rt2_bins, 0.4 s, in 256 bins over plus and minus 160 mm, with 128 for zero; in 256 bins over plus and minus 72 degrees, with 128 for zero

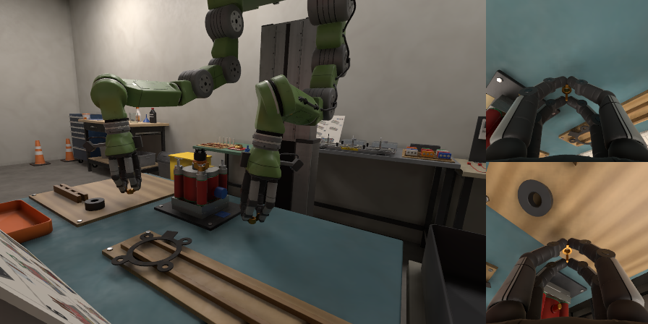R 514 -185 52, -9 10 -99, -71 -70 0, 0, tips 18 -6 146, 18 8 147, -18 7 146, -18 -7 146. L 451 177 44, 9 -10 -99, 72 70 0, 0, tips 19 6 146, 18 -7 146, -18 -8 146, -18 7 147. Base. Camera 889 427 263, -82 -53 -20, -55 84 3

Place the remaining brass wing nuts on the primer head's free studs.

0 128 129 137 128 128 128 255 128 128 128 128 128 128 128 128 128 128 128 128 128 128 137 128 128 128 255 128 128 128 128 128 128 128 128 128 128 128 128 128 128 128
